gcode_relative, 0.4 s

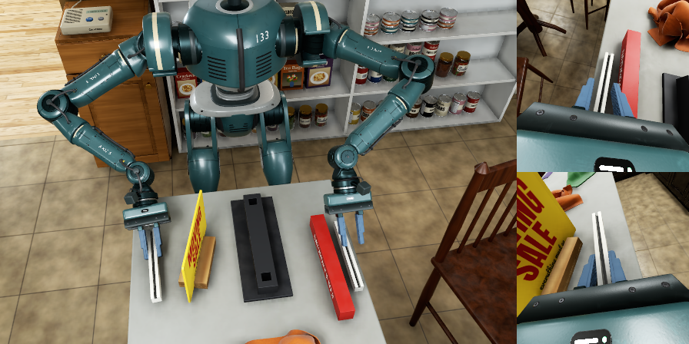R 530 -277 37, 87 8 -49, 6 -100 -6, 21. L 583 219 67, 70 2 -71, 1 -100 -2, 32. Base. Camera 1253 -115 1045, -69 10 -72, 15 99 0

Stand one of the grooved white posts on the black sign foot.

T1 G91 G1 X26.1 Y15.4 Z82.9 A30.2 B2.7 C-12.5 S0.3
